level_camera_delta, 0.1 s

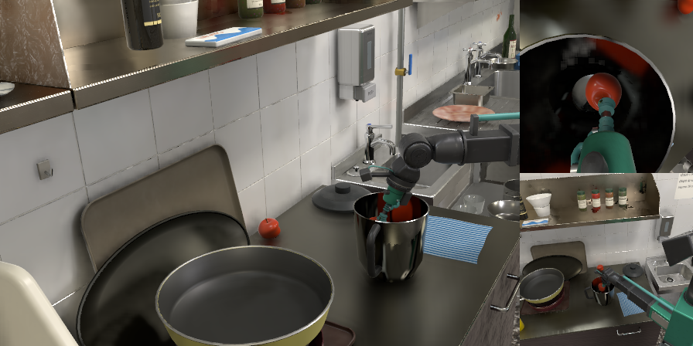R 253 636 1268, -38 92 5, -37 -21 91, 0. Camera 762, -2 36 93, 100 6 0

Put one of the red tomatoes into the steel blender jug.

R501543500500500500500
